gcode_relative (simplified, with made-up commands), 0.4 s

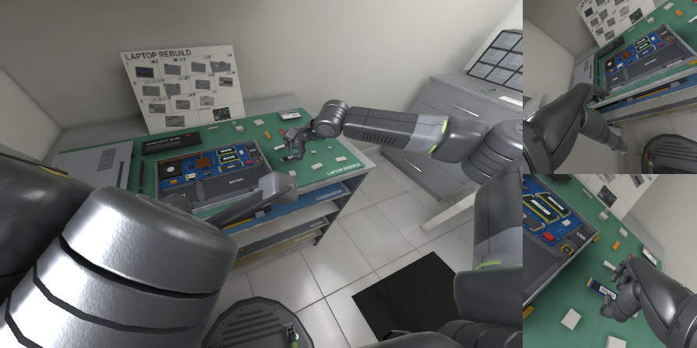R 580 -230 32, 0 0 -100, 97 24 0, 15, tips 17 26 107, 17 68 108, 7 43 74, -10 40 66, -22 39 59. L 259 61 171, 0 0 -100, -90 -43 0, 96, tips 15 12 123, 21 -106 124, 4 -106 125, -13 -107 122, -28 -104 102. Base. Head -11 41. Camera 135 -18 457, 65 -15 -75, -20 -98 2

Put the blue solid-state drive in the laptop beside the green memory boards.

T1 G91 G1 X0.4 Y0.3 Z-17.6 A0.0 B0.0 C0.0 S14.9
